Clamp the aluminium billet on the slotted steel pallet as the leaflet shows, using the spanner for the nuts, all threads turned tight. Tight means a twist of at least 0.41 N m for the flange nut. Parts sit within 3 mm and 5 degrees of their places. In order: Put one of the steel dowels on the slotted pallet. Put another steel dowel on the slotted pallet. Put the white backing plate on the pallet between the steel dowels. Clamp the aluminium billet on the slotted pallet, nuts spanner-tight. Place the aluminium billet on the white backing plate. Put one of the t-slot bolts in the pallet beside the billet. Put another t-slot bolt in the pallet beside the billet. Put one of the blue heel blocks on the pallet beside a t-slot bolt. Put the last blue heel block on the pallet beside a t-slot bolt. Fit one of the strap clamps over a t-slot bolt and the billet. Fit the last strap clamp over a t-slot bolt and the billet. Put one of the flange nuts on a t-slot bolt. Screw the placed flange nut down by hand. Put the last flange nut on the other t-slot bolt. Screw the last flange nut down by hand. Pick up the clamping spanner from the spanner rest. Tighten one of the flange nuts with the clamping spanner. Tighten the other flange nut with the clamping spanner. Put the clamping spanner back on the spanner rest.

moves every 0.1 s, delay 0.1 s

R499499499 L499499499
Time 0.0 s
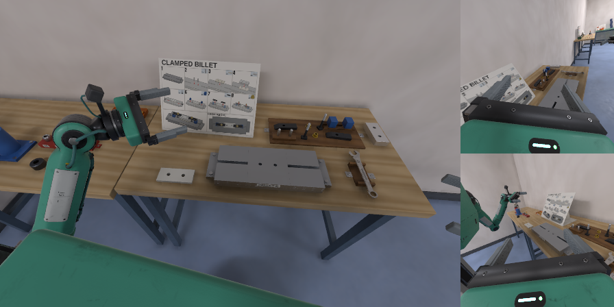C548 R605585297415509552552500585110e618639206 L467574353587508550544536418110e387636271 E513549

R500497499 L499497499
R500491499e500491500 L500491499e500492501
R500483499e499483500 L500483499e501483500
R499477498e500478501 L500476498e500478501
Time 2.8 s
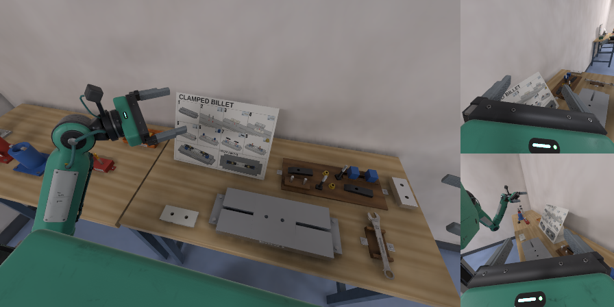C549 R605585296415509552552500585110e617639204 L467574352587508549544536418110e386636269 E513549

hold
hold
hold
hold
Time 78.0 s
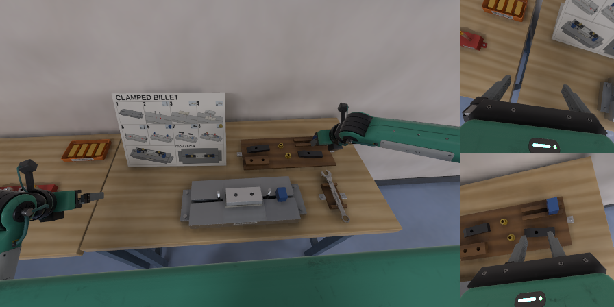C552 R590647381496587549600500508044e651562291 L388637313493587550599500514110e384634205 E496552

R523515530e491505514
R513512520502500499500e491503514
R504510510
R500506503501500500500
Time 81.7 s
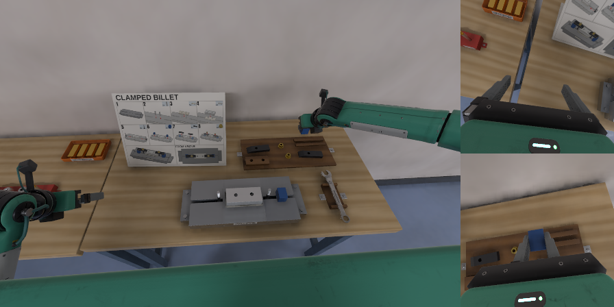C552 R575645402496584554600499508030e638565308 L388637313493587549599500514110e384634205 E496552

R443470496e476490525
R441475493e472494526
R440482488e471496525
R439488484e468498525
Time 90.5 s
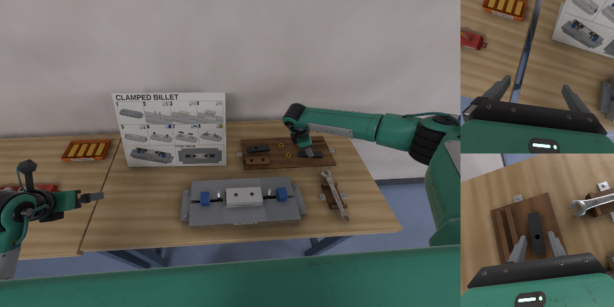C552 R585662382551586498496500400046e618578322 L388637313493587550599500514110e384634205 E496552

R510513499500499500500
R510513499
R507509499
R504505499
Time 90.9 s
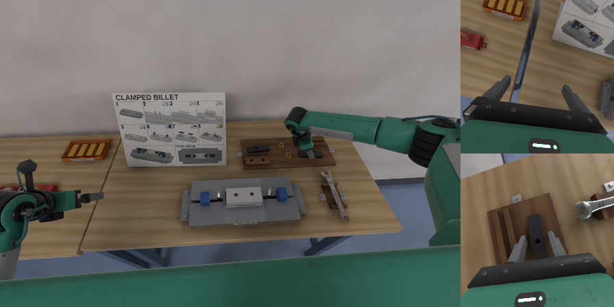C552 R588666383551586498497500400046e619580321 L388637313493587550599500514110e384634205 E496552

hold
hold
R500499499500500501460
R500499499500500501460
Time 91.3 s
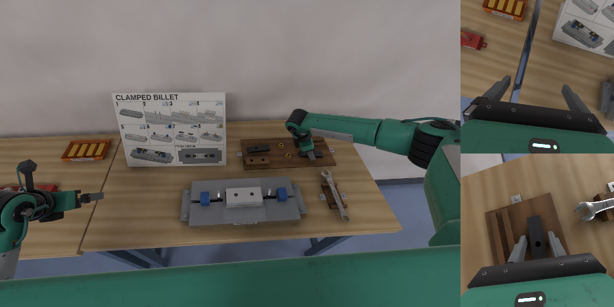C552 R589668383551586498497500400045e619581321 L388637313493587550599500514110e384634205 E496552

R500499499500500500460
R500499499500500500471
hold
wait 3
R499488498500498500500
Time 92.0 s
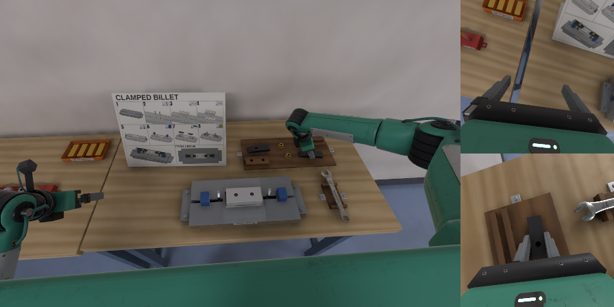C552 R589668382551586498497500400030e619581321 L388637313493587550599500514110e384634205 E496552

R495478497500495500500
R484476492501484500500
R472479486501472500500e508486498
R466480484500467499500e507483499
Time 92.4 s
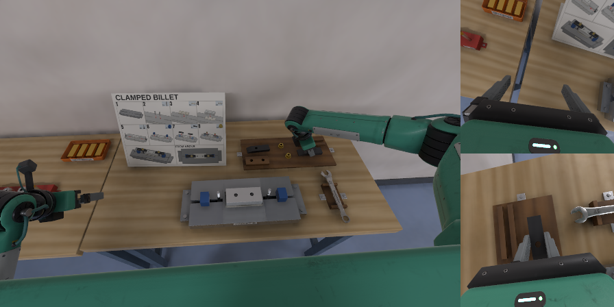C552 R582659379550586512522500402030e623575319 L388637312493587550599500514110e384634204 E496552

R463481484500465499500
R463483483500465500500
R463484482500465500500
R462484482500465500500e504489499
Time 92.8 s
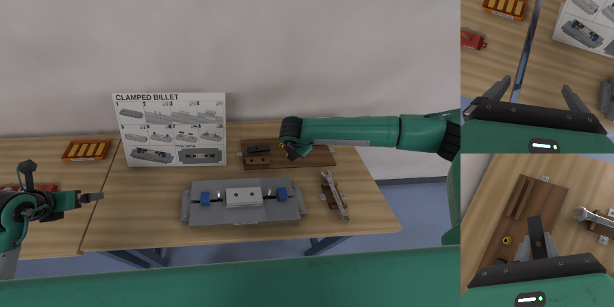C552 R568653373539586533564500423030e626571319 L388637313493587550599500514110e384634205 E496552

R461484481500465500500e503488500
R460485480500465500500e503489500
R460487480500465500500e501490501
R460488480500465500500e499491502
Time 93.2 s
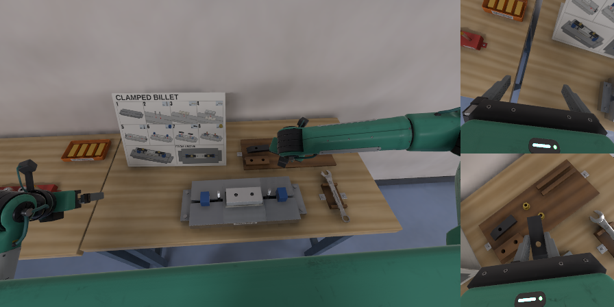C552 R551647364517586549595500468030e627566318 L388637313493587550599500514110e384634205 E496552

R459489479500465501500e499491502
R459489477500464501500e496491503
R459489477501464500500e495489505
R459490476501465500500e491491507
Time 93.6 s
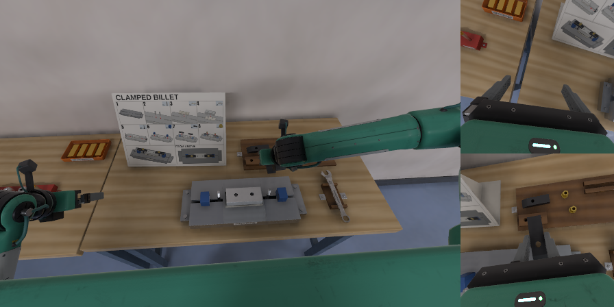C552 R533642355489586550598500522030e626562320 L388637313493587550599500514110e384634205 E496552

R458491476500465501500e489488509 Le499500502
R459492475500465501500e485485511
R459493475500465501500e482485513
R460495474500465500500e477483515
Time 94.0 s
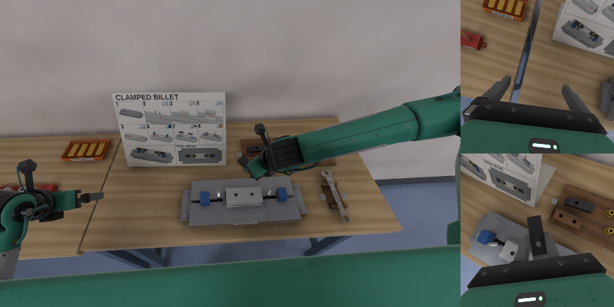C552 R513639342462586535567500574030e619555325 L388637313493587550599500514110e384634205 E496552

R460495474501464500500e470479518 Le500500501
R460497474500464501500e462474519
R461498474500466501500e456471519
R465500477500469500500e457477517
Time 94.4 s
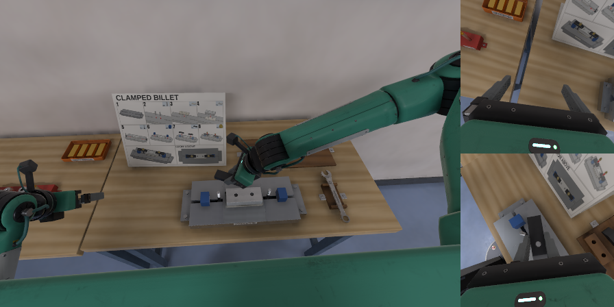C552 R495639330449585510519500598030e604545333 L388638313493587549599500514110e384634205 E496552

R471502480500473500500e463487513
R482505487500484501500e475497508
R494508494500494501500
R500505498
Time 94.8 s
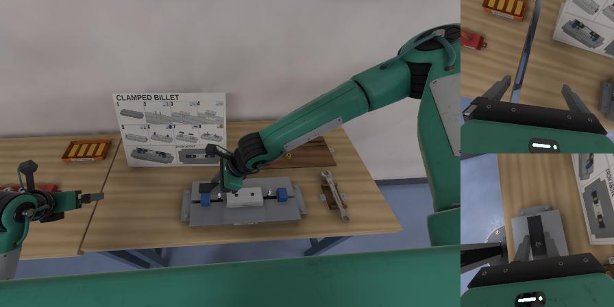C552 R487641324448586496493500600030e594542336 L388638313493587549599500514110e385634204 E496552

hold
hold
hold
hold
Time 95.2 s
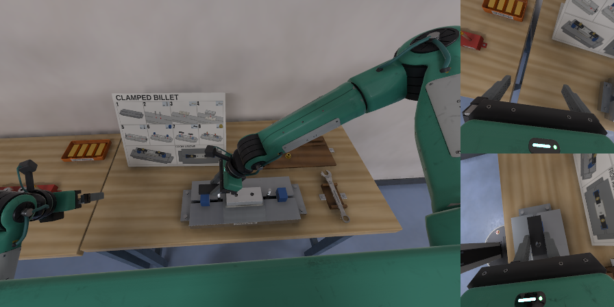C552 R487642324448585496492500600030e593543337 L388638313493587550599500514110e385634205 E496552

hold
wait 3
R502499499
hold
hold
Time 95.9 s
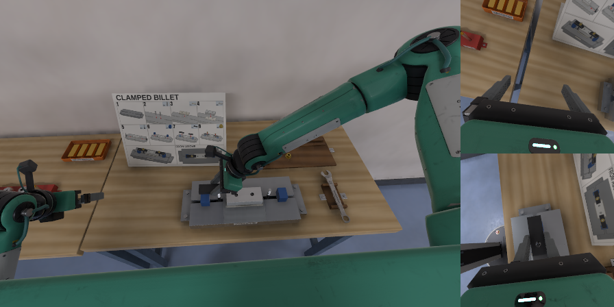C552 R487642324448585496492500600030e593543337 L388638313493587550599500514110e385634205 E496552

hold
R501499498
R502501498
R503503498501500500500
R503504498
R503504498
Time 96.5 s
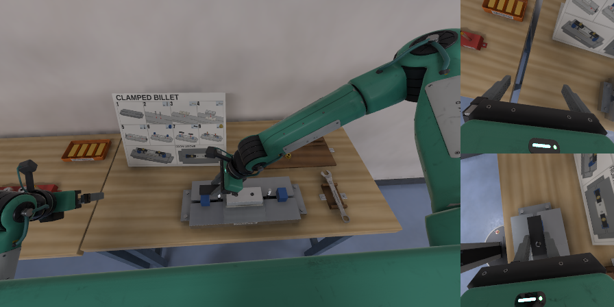C552 R488644324448586497492499600030e593545337 L388638313493587550599500514110e385634205 E496552

R502504498
R502504498
R501504498
R501504499
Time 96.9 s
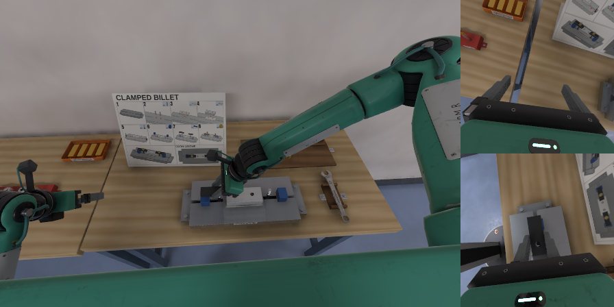C552 R488646324448586497492499600030e594547337 L388638313493587550599500514110e385634205 E496552

R501504499
R502504499
R501504499
R501504499
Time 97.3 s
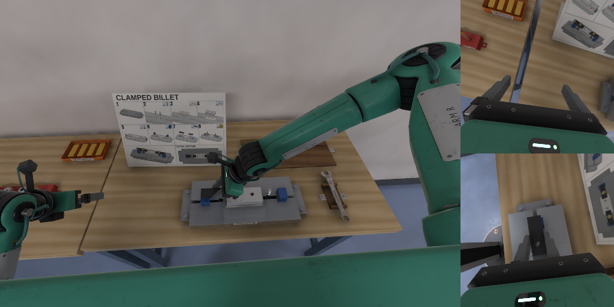C552 R488648324448586497492499600030e594550337 L388638313493587550599500514110e385634205 E496552

R501504499e497501501
R501504499
R501504499
R502504498
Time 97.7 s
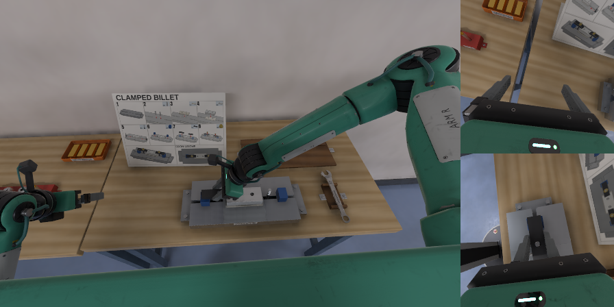C552 R488651324448586497492499600030e593551337 L388638313493587550599500514110e385634205 E496552

R502504498
R501503499
R501502499
hold
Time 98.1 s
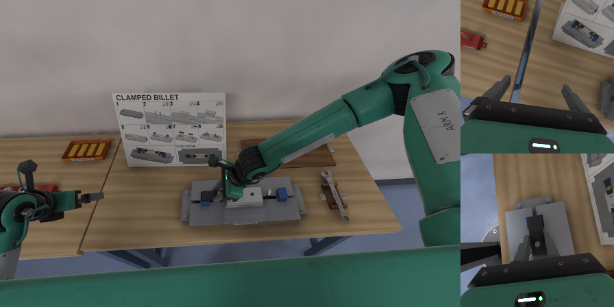C552 R488653324448586497492499600030e593553337 L388638313493587550599500514110e385634205 E496552

hold
R501499499
hold
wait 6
R501499499500500500511
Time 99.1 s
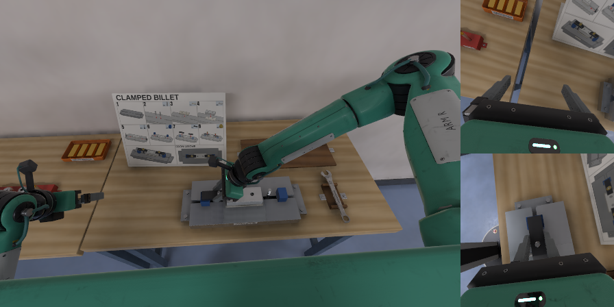C552 R488653324448585497492499600030e593553337 L388638313493587550599500514110e385634205 E496552

hold
hold
hold
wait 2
R506492499
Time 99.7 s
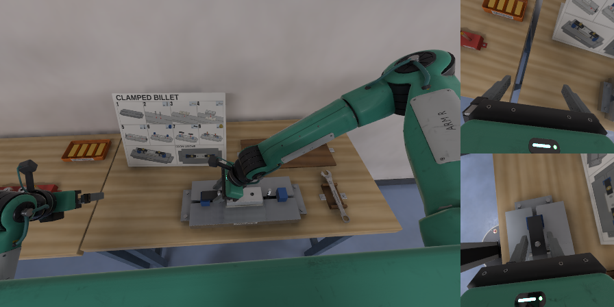C552 R488653324448586497492499600041e593553337 L388638313493587550599500514110e385634205 E496552

R512483500e517492494
R515478500e523490492
R516476501e521486491 Le499501502
R518478507e524489489
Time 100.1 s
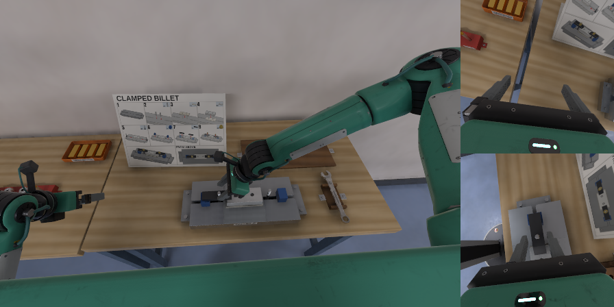C552 R493646324448586497492499600041e599551335 L388638313493587550599500514110e385634204 E496552

R520482515e527492487
R525488530501499500500e524490487
R530495543501498500505
R533500550
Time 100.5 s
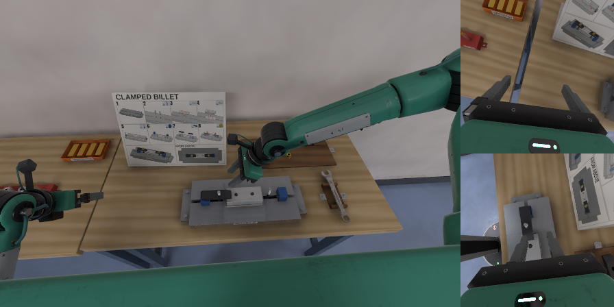C552 R504638338449586496491499600046e613544328 L388637313493587550599500514110e384634205 E496552

R534506551500499499500
R534511551500498499500
R533513550
R532517549501499499500e503521498
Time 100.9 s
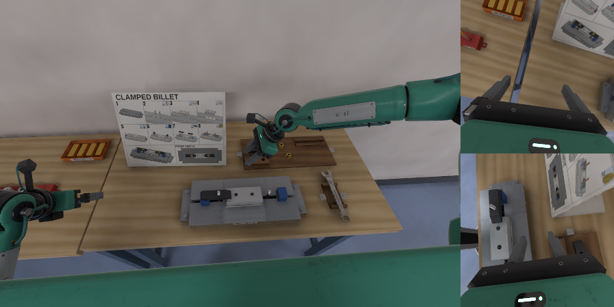C552 R517642358449586495489500599046e619551325 L388637313493587550599500514110e384634205 E496552

R531520548501498499500e495520503
R530523546501498499500
R528526543
R523525537501499500500
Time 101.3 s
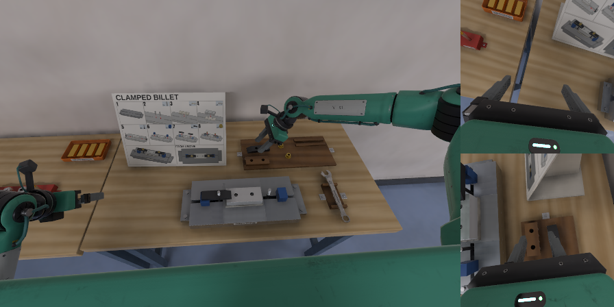C552 R530651379450586493486500599046e619561325 L388637313493587550599500514110e384634205 E496552

R517523528
R507517515501500499500
R499512504
R497505500
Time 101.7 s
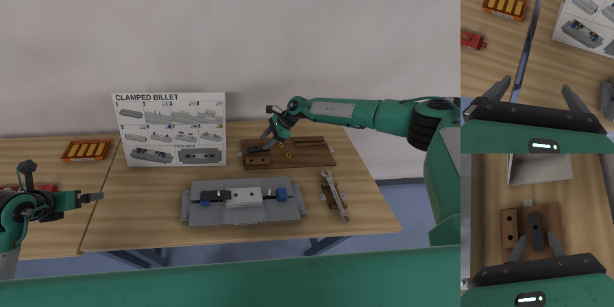C552 R535661390450586493485499599046e613571327 L388637312493587550599500514110e384634204 E496552

hold
hold
hold
hold
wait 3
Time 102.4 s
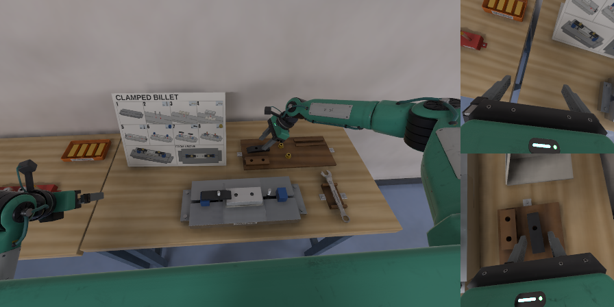C552 R534662390450586494486499599046e613572327 L388637313493587550599500514110e384634205 E496552

R499499499
hold
R500499499
hold
R500500498
R495508496500499500500
R491515494500498500500
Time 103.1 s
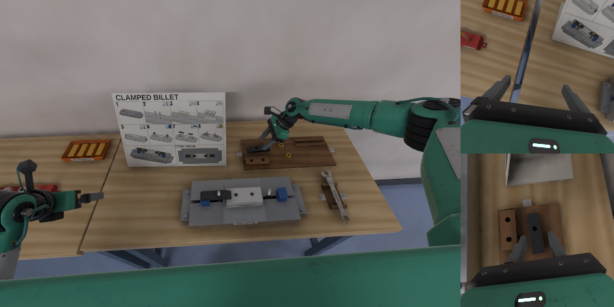C552 R534662390450586494486499599046e613572327 L388637313493587550599500514110e384634205 E496552

R491515496
R494511498
R497505498
R499500499
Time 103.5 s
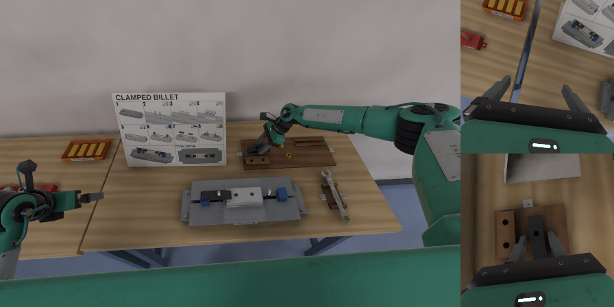C552 R530669388450586492484499599046e609576328 L388637313493587550599500514110e384634204 E496552

R500499499500500500500
R500499499500500500460
R500499499500500500460
R500499499500500500466
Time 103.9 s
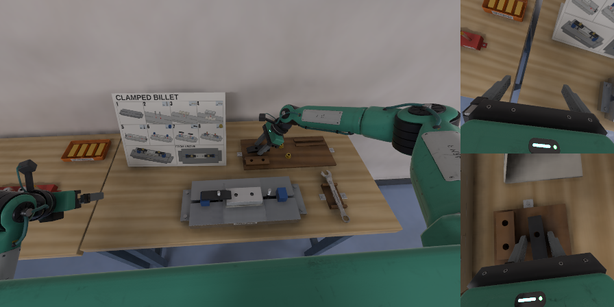C552 R530669388450586493484499599030e609576328 L388637313493587550599500514110e384634205 E496552

hold
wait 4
R501488497
R501476493
R502468478500501500500e519474494
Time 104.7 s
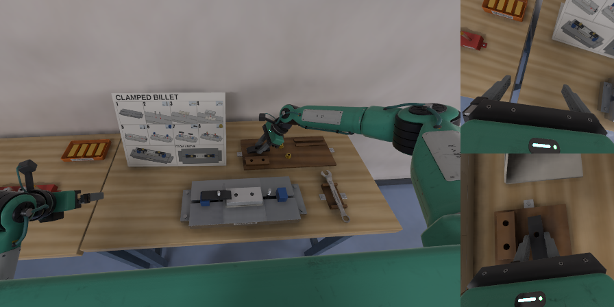C552 R530667388450587492484500599030e610575328 L388637312493587549599500514110e384634204 E496552

R504466461e527469489
R505465450500502501500
R505466444
R505469441499502500500
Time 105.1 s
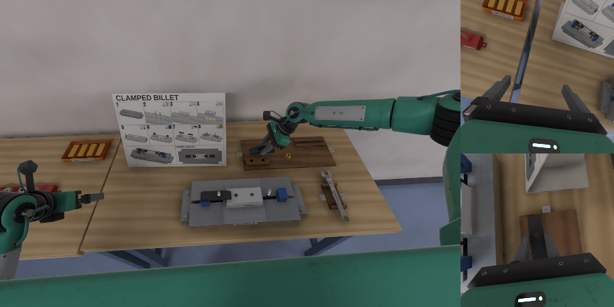C552 R532654373450587494486499599030e622562322 L388638312493587550599500514110e385634204 E496552

R505474439499502500500e528476476 Le499501502
R505479437499502501500e525481475
R505484437e524488474
R505491443499501500500e523503474
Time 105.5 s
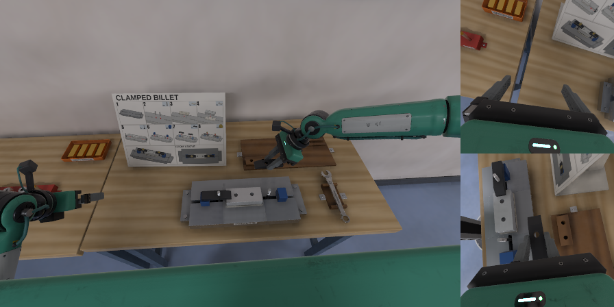C552 R535642344450586496490499599030e638550308 L388638313493587550599500514110e384634205 E496552

R504498454e518509479
R503505472500501500500
R501509489
R500506497
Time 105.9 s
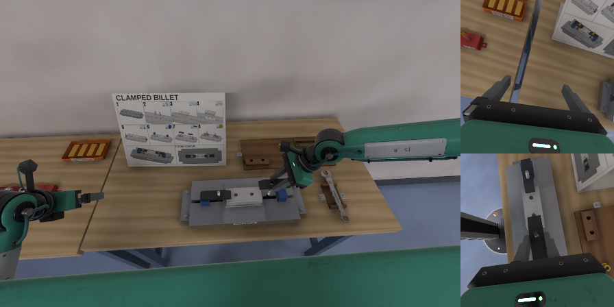C552 R536642328450587496491499600030e643553303 L388637313493587550599500514110e384634205 E496552

hold
R500499498
hold
hold
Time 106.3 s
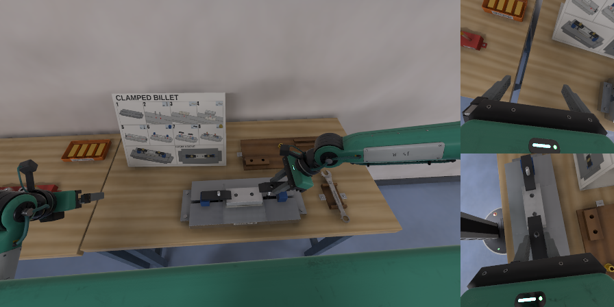C552 R536643327450587496491499600030e643554303 L388638313493587549599500514110e384634205 E496552

hold
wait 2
R500500499
R499502500499500500500
R498503500
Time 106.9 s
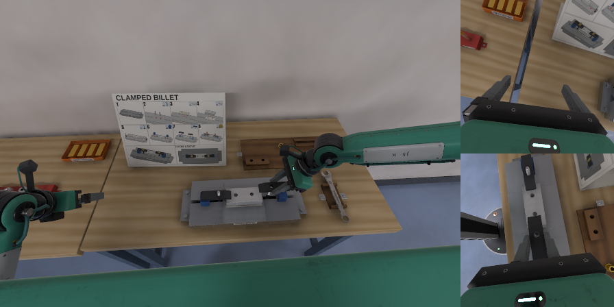C552 R536644327450587496491499600030e643554303 L388638313493587550599500514110e384634205 E496552

R499504500
R500504499
R500504498
R501506498
